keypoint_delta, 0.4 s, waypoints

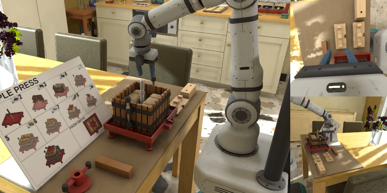R 6 447 1063, 13 96 25, 89 0 -46, 48. Camera 625, 0 46 89, 100 0 0

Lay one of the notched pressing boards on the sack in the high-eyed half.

R517566510530483532507483543
